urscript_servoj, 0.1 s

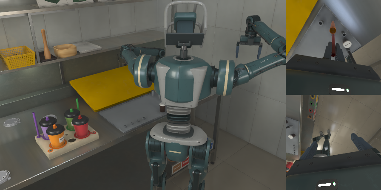R joints 130 62 -100 98 -67 113 -141, 401 -338 434, 0 0 -100, 0 -100 0, 110. L joints 97 38 -108 78 99 -78 33, 549 239 171, 0 -1 -100, -8 -100 1, 12. Torso joints 491. Base. Camera -1222 -164 902, 86 26 -43, 28 -96 -2
servoj([2.2755, 1.0845, -1.7422, 1.7039, -1.1712, 1.9714, -2.4689]) # right
rq_move(0) # right
servoj([1.6892, 0.6638, -1.8834, 1.3549, 1.7195, -1.3533, 0.5801]) # left
rq_move(228) # left
set_torso([0.491])
set_base([0.000, 0.000, 0.0000])

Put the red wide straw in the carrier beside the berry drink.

servoj([1.7104, 0.6637, -1.8953, 1.3587, 1.7348, -1.3578, 0.5794]) # left
rq_move(235) # left
set_base([0.000, 0.000, -0.0001])
